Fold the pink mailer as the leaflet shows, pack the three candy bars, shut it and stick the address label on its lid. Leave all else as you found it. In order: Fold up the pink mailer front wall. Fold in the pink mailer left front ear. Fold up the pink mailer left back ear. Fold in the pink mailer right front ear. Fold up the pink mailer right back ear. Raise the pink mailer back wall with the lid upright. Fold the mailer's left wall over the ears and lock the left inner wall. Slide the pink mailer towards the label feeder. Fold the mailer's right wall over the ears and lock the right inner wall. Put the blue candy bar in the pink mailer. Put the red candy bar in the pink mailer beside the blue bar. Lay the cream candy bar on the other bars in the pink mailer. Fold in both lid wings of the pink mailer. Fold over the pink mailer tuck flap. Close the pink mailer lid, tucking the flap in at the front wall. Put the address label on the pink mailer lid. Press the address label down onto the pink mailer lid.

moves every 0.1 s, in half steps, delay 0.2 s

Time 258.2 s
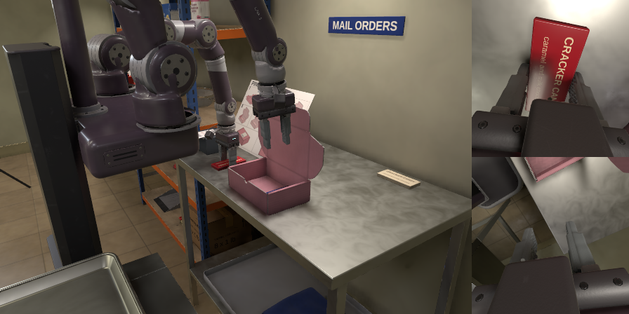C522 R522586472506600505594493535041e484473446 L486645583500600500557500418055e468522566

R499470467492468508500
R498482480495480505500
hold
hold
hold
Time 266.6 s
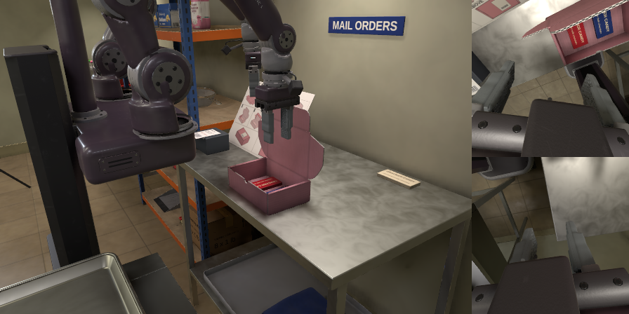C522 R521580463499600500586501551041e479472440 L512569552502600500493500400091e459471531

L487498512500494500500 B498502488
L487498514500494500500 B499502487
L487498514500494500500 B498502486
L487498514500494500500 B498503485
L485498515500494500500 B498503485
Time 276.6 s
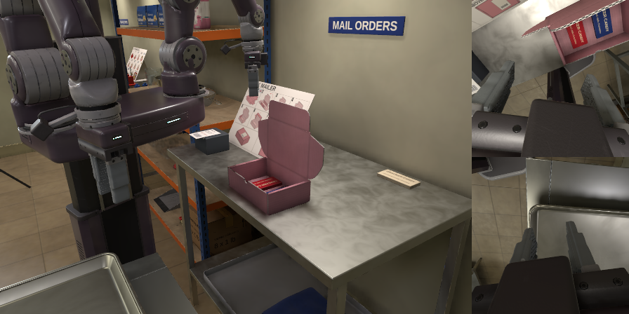C522 R442580397500600500571501430041e410472431 L511569552502600499493499400091e477457525

L459500532501490502500 B507506476
L459498530501490502500 B507506476
L460498528500490500500 B507506476
L462498527502492499500 B507506477
L462498527502492501500 B506506478
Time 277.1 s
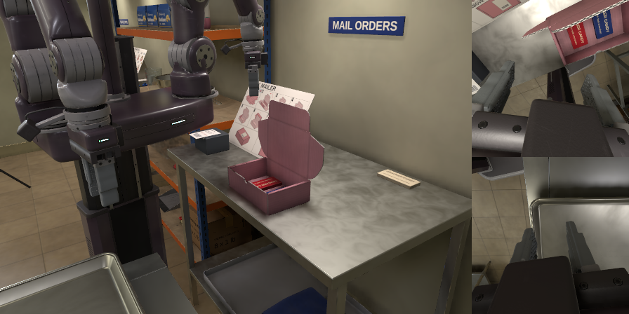C522 R438580395500600500565501424041e410472432 L512569552502600499493499400091e482457521

L464500527501492502500e493498510 B506505479
L466500526501492502500e493500510 B506505480
L470498525501492502500e492500508 B506505481
L471498523500492500500e491500507 B505504482
L472498520502494499500e491500507 B504504484
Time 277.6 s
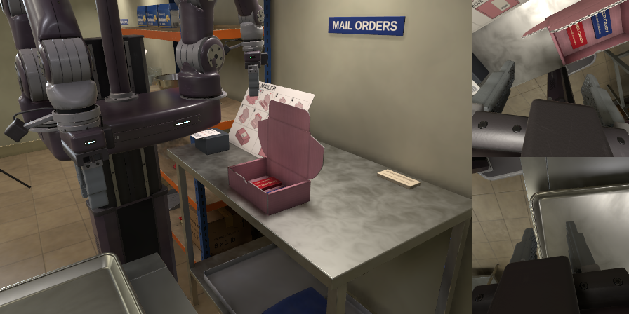C522 R435580393500600500558501419041e409472432 L512569552502600499493499400091e486457518

L474500518502494501500e493500506 B504504485
L476500517501494502500e496500507 B504504486
L480498516e496500507 B504503487
L483498513500496500500e495500505 B503503489
L484500511e495500504 B503502491
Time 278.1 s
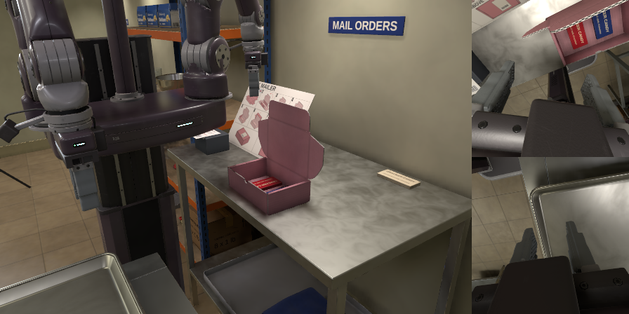C522 R433580392500600500554500416041e409472433 L512569552502600499493499400091e489457516

L486500508500496500500e497500503 B502502493
L489498505e497500503 B502501494
L493498504e498500501 B501501496
L495498504e498500501 B501501498
Le500500500
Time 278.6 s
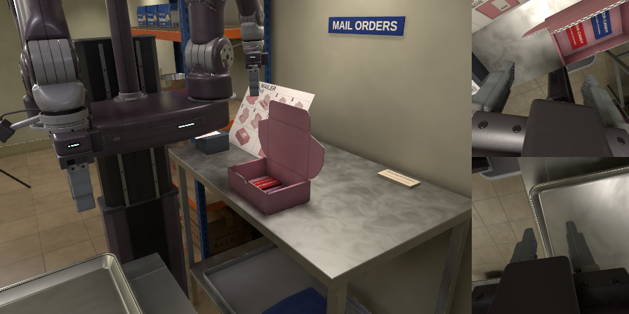C522 R431580392500600500551500414041e409472433 L512569552502600499493499400091e490457515

hold
hold
hold
hold
R499506498e500506500 Le496504493
R499516498e500516500 L500496500e492512486
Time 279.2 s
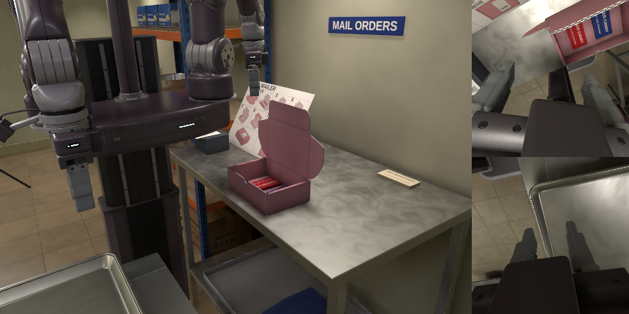C522 R431580391500600500551500414041e409472433 L512569552502600499493499400091e490457515

R500524500e500526500 Le488518479
R499530498e499532502 Le487524477
R499534498e498536501 L499500498e487528475
R498534499e500534500 Le487530475
R498530501e500530500 Le488528479
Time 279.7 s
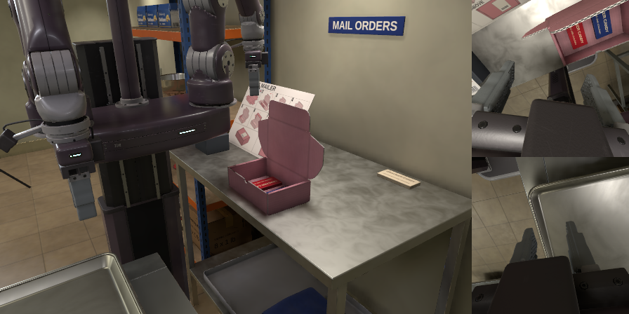C522 R431586391500600500551501414041e409479433 L512569552502600499493499400091e487462510

R500524500e500526500 Le492522486
R500516500e500518500 L500500500
R500508500e500508500
hold
hold
